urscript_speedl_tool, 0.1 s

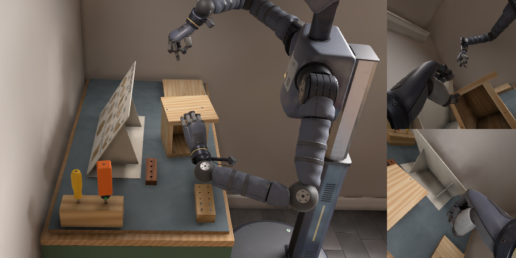R -1 785 1695, 0 100 0, -93 0 -37, 0, tips 21 44 80, 17 47 124, 6 44 74, -10 40 66, -22 38 60. L 67 890 1364, -23 34 91, 10 94 -32, 44, tips 15 -17 124, 21 -77 125, 4 -77 125, -12 -78 122, -28 -79 109. Base. Camera 1093, 4 55 83, 100 -8 0

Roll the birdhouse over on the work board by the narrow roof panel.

speedl(in_tool([0.000, 0.000, 0.000, 0.00, 0.00, 0.00]), a=5) # right
rq_move(255) # right
set_thumb([0.000, 0.000, 0.000]) # right
set_index([0.000, 0.000, 0.000]) # right
set_middle([0.000, 0.000, 0.000]) # right
set_ring([0.000, 0.000, 0.000]) # right
set_little([0.000, 0.000, 0.000]) # right
speedl(in_tool([0.011, 0.002, 0.098, 0.03, 0.02, 0.06]), a=5) # left
rq_move(136) # left
set_thumb([0.000, 0.000, 0.000]) # left
set_index([0.000, 0.000, 0.000]) # left
set_middle([0.000, 0.000, 0.000]) # left
set_ring([0.000, 0.000, 0.000]) # left
set_little([0.000, 0.000, 0.000]) # left
set_base([0.000, 0.000, 0.00])
